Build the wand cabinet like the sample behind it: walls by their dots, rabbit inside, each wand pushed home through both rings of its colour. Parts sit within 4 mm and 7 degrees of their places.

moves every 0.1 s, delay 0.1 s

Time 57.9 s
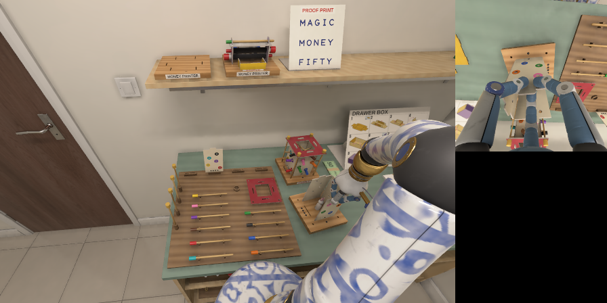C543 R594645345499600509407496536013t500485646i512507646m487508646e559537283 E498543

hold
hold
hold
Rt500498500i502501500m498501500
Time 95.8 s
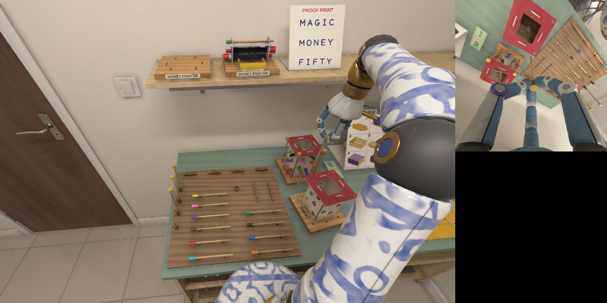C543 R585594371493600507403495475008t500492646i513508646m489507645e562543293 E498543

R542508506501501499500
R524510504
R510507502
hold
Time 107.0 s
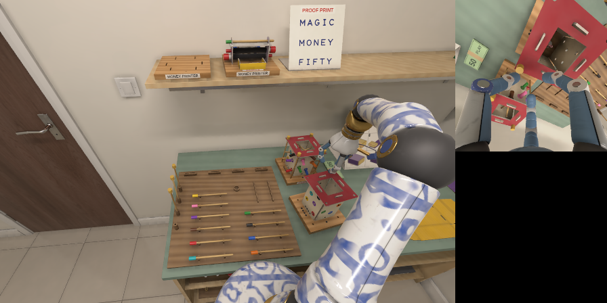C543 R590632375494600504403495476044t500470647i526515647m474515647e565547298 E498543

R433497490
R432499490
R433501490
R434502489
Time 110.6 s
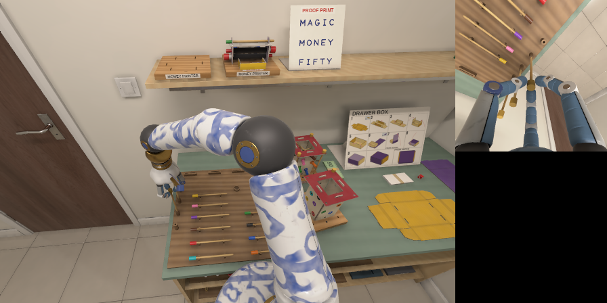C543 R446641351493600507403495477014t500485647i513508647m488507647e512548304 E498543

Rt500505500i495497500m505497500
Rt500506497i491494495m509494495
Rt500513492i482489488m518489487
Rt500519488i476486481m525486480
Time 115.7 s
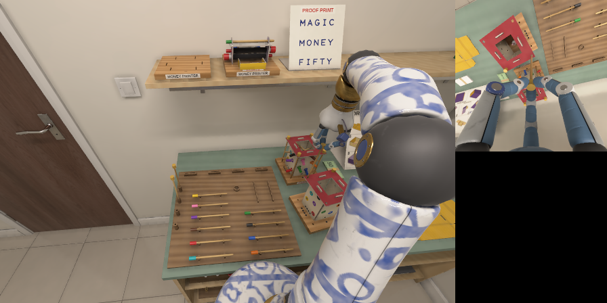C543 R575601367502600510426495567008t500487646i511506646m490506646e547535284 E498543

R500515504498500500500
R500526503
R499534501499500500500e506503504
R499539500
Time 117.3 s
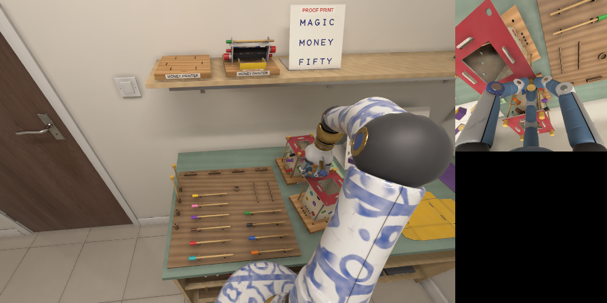C543 R575637368502600507426496567008t500488646i511507646m490506646e552540293 E498543

R500502500
R500503500
R500503500
R500504500
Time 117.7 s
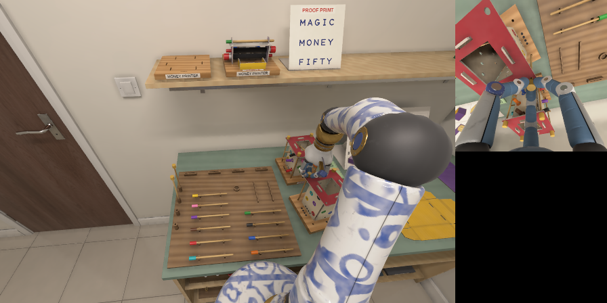C543 R575638368502600507426496567008t500488646i511507646m490506646e552540294 E498543

R500505499
R500504499
hold
hold
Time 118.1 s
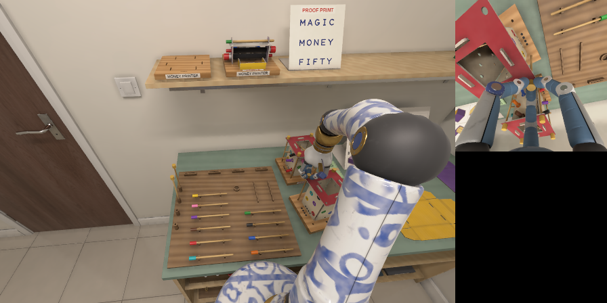C543 R575640368502600507426496567009t500487646i511507646m489506647e552540294 E498543

hold
Rt500509495i488494493m512493493
Rt500501500i499500500m501500500
Rt500499500i501500500m499500500
Rt500499500i501501500m499500500
Rt500498499i501501499m499500499
Rt500498499i502501499m498501499
Rt500491500i508504500m491505500
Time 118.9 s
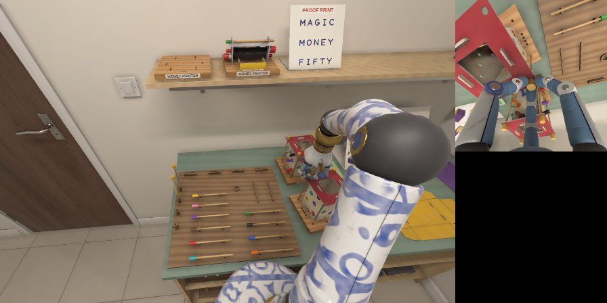C543 R575640368502600507426496567014t500485646i513508646m487507647e552540294 E498543

Rt500489501i509505500m489506500
Rt500492501m492505500
hold
Rt500499500
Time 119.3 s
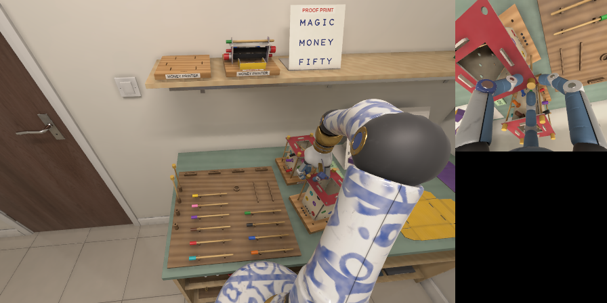C543 R575640368502600507426496567034t500475647i521512646m478512646e552540294 E498543

hold
R500495500t500496500i504502500m496502500
R499486499500499500500t500496500
R490483499500497500500
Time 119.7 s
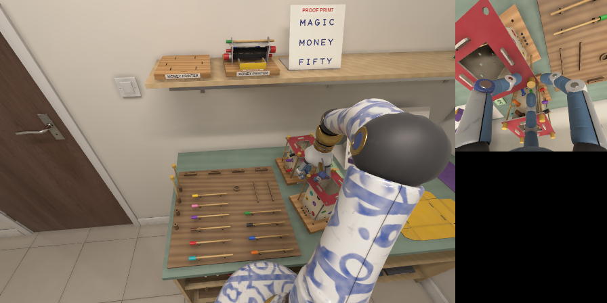C543 R575637368502600507426496567041t500471647i524514646m475514646e552540293 E498543

R475489499500494500500
R460496500500491500500
R449500500500490500500
R441502499500489500500
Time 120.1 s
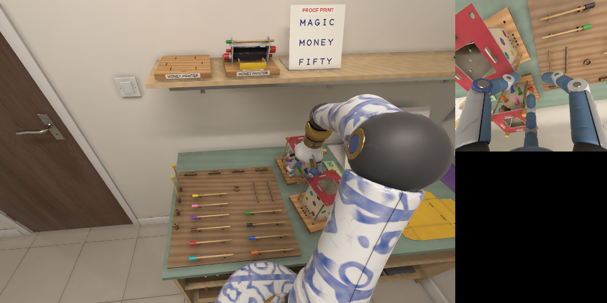C543 R559634367501600508418496558044t500470647i526515646m474515646e546537290 E498543

R438502499500489500500
R438501499499488501500
R439500500499488501500
R439500500500488501500
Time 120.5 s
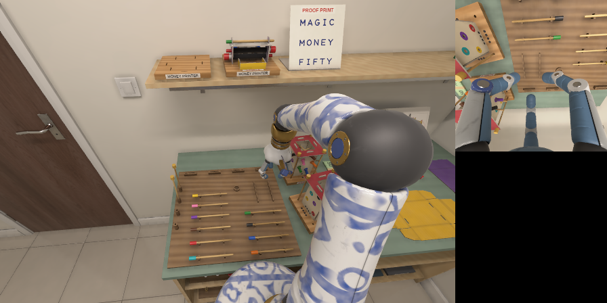C543 R532635367500600507410497543044t500470647i526515646m474515646e540537290 E498543

R440500499500488501500
R439500499500488501500
R440500500500488501500
R440500500501487501500
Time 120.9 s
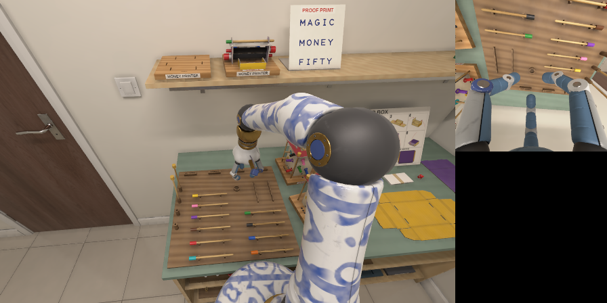C543 R506635367498600507403497526044t500470647i526515646m474515646e533538294 E498543

R440500500501487501500
R440500500501488501500
R439500500500488501500
R440499500500489501500
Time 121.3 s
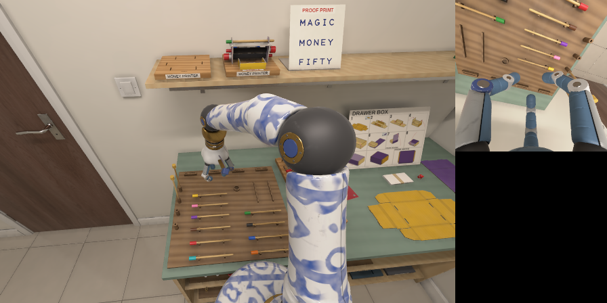C543 R479635366496600507400496507044t500470647i526515646m474515646e525542300 E498543

R440498499501489501500
R440498499501489501500
R442499499501489501500
R452501500501490501500
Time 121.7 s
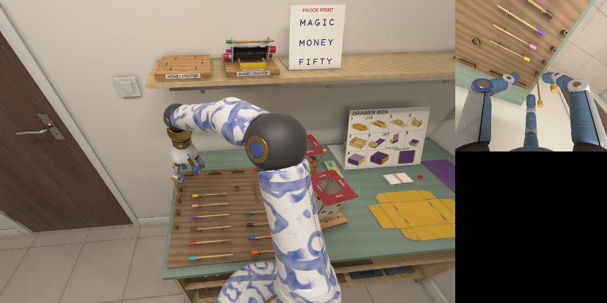C543 R454635366495600506401496491044t500470647i526515646m474515646e513550308 E498543

R467505500501492501500
R483505500501495501500
R494503501
hold
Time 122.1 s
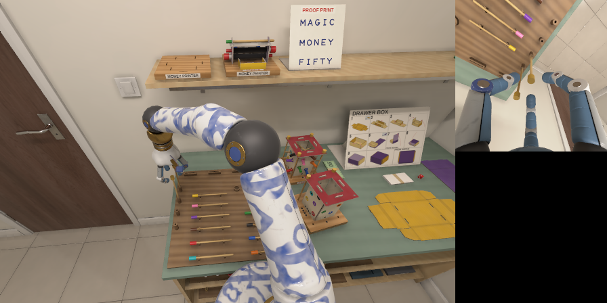C543 R444636366494600507402495483044t500470647i526515646m474515646e508554310 E498543

R501500500
hold
hold
R500509500t500503500i498499500m502499500
R500517501t500505500i496498500m504498500
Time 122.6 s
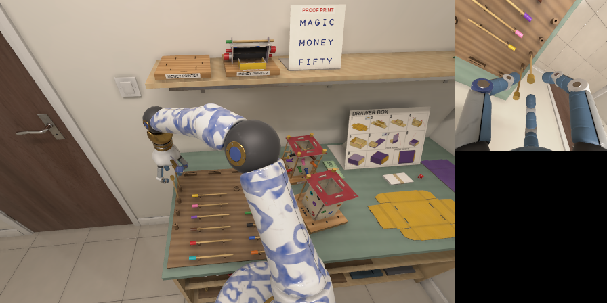C543 R444637366494600507402495483044t500470647i526515646m474515646e508554310 E498543

R500513501t500505500
R500504500t500505500i496498500m504498500
Rt500505500i496498500m504498500
Rt500505500i496498500m504498500
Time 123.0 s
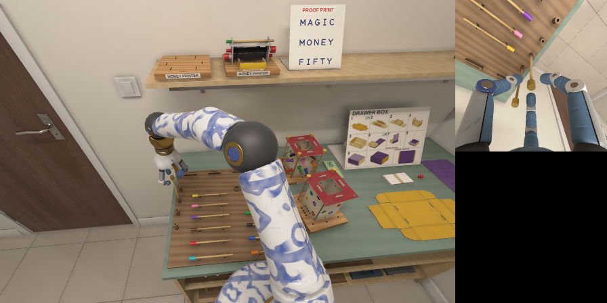C543 R444641366494600507402495483033t500477647i522513646m478513646e508555311 E498543

R500500500t500505500i496498500m504498500
Rt500505500i496498500m504498500
Rt500505500i496498500m504498500
Rt500505500i496497500m504498500
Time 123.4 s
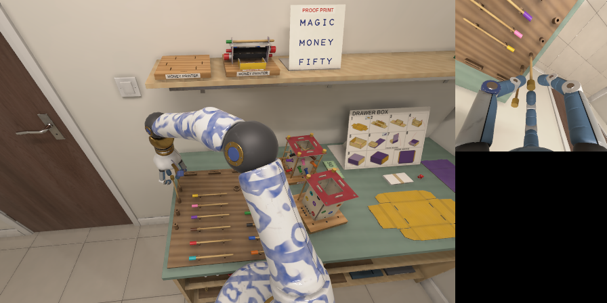C543 R444641366494600507402495483022t500483647i517510646m483510647e508555311 E498543

Rt500505500i496497500m504497500
Rt500505500i496497500m504497500
Rt500505500i496498500m504497500
Rt500501499i499500499m501499499
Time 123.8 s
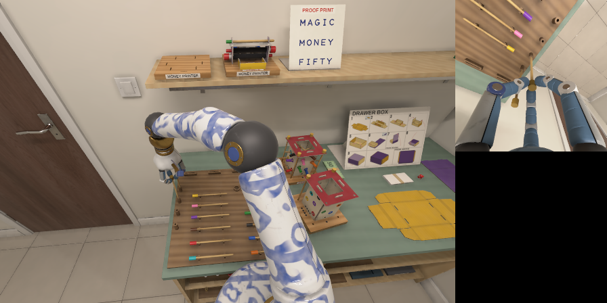C543 R444641366494600507402495483012t500488647i513508647m486508647e508555311 E498543

Rt500507496i490494494m510494494
Rt500514492i482489488m519489488
Rt500519489i477487484m524487484
Rt500518489
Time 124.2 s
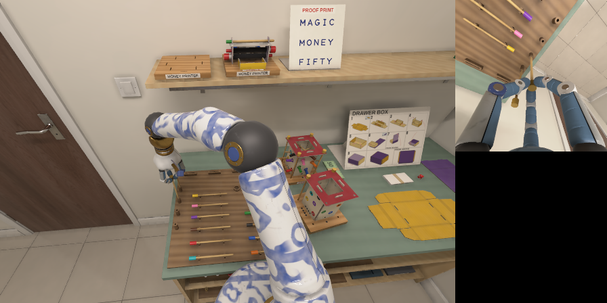C543 R444641366494600507402495483009t500490646i512506646m488507646e508555311 E498543

hold
Rt500516490
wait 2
R500487500
R501475500
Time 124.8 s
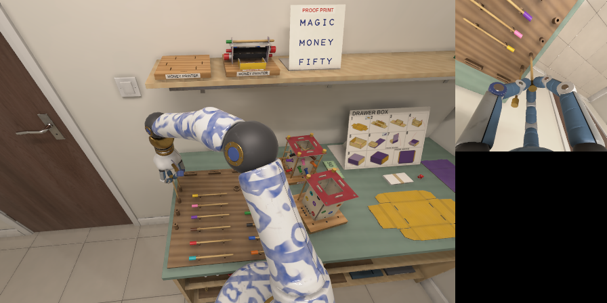C543 R444641366494600507402495483008t500491645i511506645m488507646e508555311 E498543

R506470500500501500500
R514473500500503500500
R531476500500504500500
R548479499499505500500
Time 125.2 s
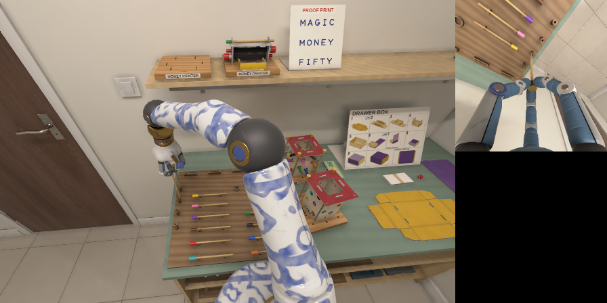C543 R449629366494599508401495486008t500491645i511506645m488507646e513549306 E498543

R558480500499506500500
R561482500500506499500
R562483499500507499500
R563482499499507499500
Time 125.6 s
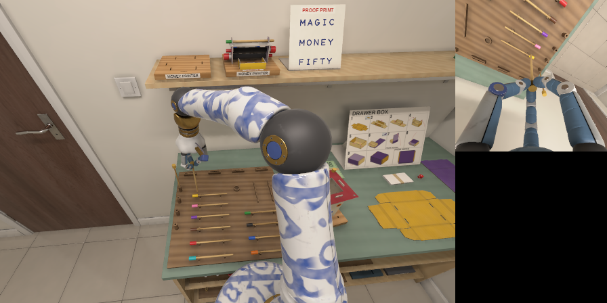C543 R473621366494599508400495494008t500491645i511506645m488507646e526540296 E498543

R563482499499507499500
R562483499499507499500
R563483499499507499500
R562484500499508500500
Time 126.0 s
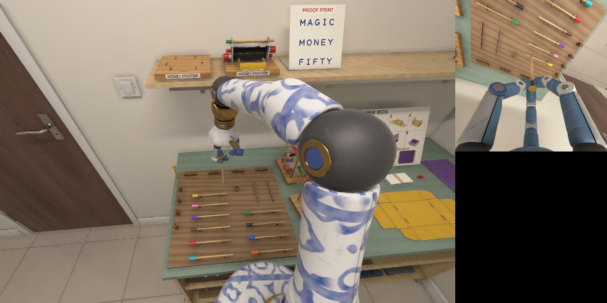C543 R500613366495600508400495505008t500491645i511506645m488507646e534535286 E498543

R562483500500508500500i478489486m523487484
R562483499500508499500
R563484498500508499500
R562484497499508499500
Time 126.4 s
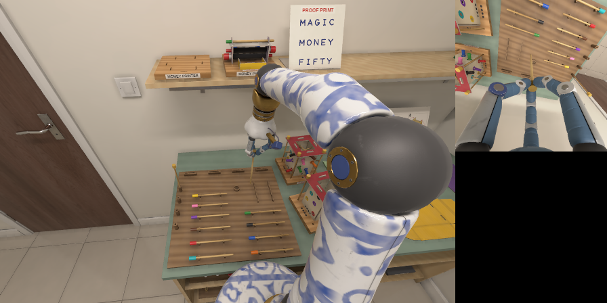C543 R527606366496600509402495517008t500491645i511507646m488507646e538533279 E498543

R562483495499508499500
R561483492500508499500
R561484490500507499500
R560485488500507499500
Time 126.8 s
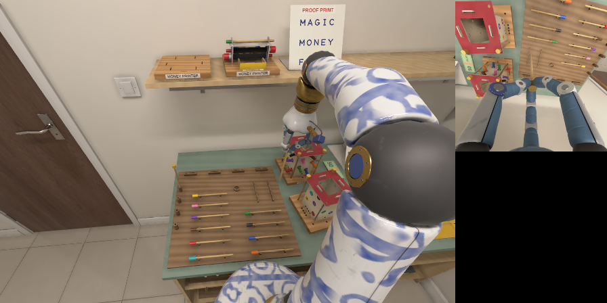C543 R553599363497600509404495528008t500491645i511507646m488507646e542533277 E498543

R561487486500507499500
R561489483500507499500
R560493482500507500500
R560497482500507500500
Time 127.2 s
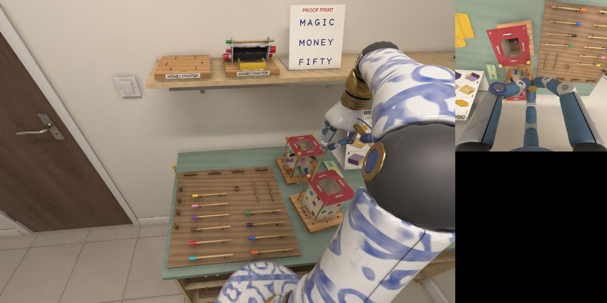C543 R580593357499600510407495538008t500491645i511507646m488507646e547533278 E498543

R558502483500507499500
R553506484500506499500
R538510488500505499500
R522511493500504499500t500515491i477489485m524487483
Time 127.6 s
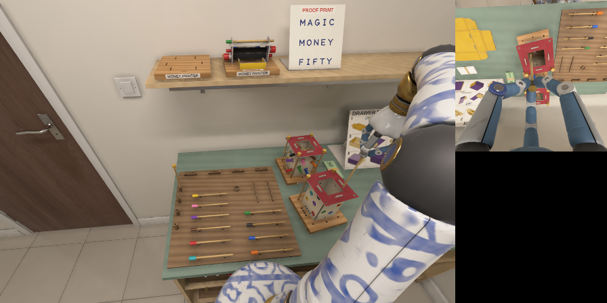C543 R604595349499600510411495546008t500491645i511507646m488507646e554535280 E498543

R508507497
hold
hold
hold
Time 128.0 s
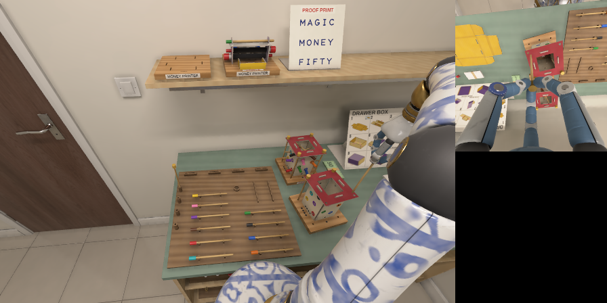C543 R608597348500600510413495549008t500491645i511507645m488507646e554536280 E498543

hold
R503502499
R506504498
R507505498
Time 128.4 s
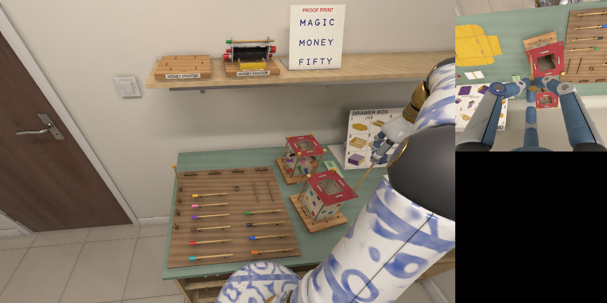C543 R609598348500600510413496549008t500491645i511507645m488507646e555536281 E498543

R505505498
R503504499
R501503500
R500503500
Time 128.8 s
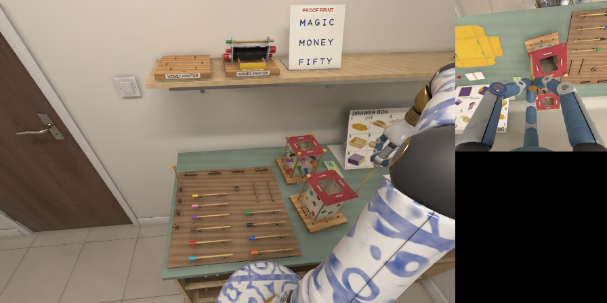C543 R610600347500600510413496549008t500491645i511507645m488507646e556536281 E498543

R500503500
hold
hold
hold
R502507501499500501500
